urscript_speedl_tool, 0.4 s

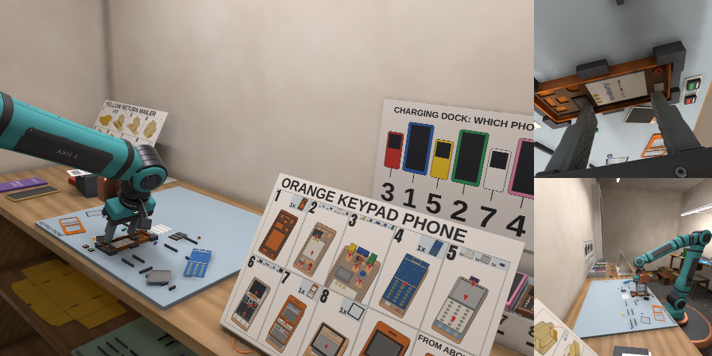R -344 458 996, -38 87 32, -65 -1 -76, 53. Base. Camera 496, 1 28 96, 100 -5 0

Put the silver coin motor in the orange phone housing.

speedl(in_tool([-0.013, 0.000, -0.022, 0.00, 0.00, 0.00]), a=5)
rq_move(132)
set_base([0.000, 0.000, 0.000])
